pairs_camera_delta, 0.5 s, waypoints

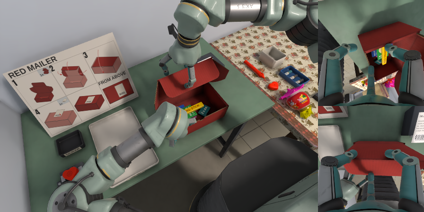R 72 -112 636, -4 44 90, 100 8 1, 77, tips 0 -45 146, 39 23 147, -42 24 146. L 67 78 682, 18 18 97, -72 -65 25, 74, tips 0 45 147, 39 -23 147, -39 -22 147. Base. Camera 707, -8 -55 -83

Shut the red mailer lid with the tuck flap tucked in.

R: position x=+0 y=-59 z=-52 rotation rx=+4.5 ry=-10.2 rz=+8.6 grip=-7 thumb thumb_x=+0 thumb_y=+5 thumb_z=+0 index index_x=-4 index_y=-3 index_z=+0 middle middle_x=+4 middle_y=-2 middle_z=+1 | L: position x=-43 y=+12 z=-46 rotation rx=-2.0 ry=+0.2 rz=-1.2 grip=-5 thumb thumb_x=+0 thumb_y=-3 thumb_z=+1 index index_x=-4 index_y=+3 index_z=+0 middle middle_x=+5 middle_y=+2 middle_z=+0 | base forward=+0 left=+0 turn_left=+0.0
